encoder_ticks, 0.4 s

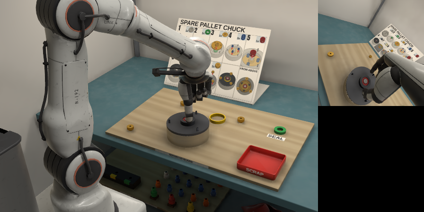R joints 17 1 124 36 43 -92, 556 -37 110, 1 0 -100, 87 49 1, 41, tips 21 24 176, 22 110 177, 9 62 105, -14 57 94, -30 55 84. Torso joints 481. Base. Camera -450 -595 776, 72 49 -49, 53 -85 -6
2245,2064,3455,2455,2534,1005,41,21,24,176,22,110,177,9,62,105,-14,57,94,-30,55,84,481,0,0,2048

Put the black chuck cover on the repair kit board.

2244,2066,3458,2456,2534,1004,41,21,24,176,22,109,178,9,62,105,-14,57,93,-30,56,84,481,0,0,2048
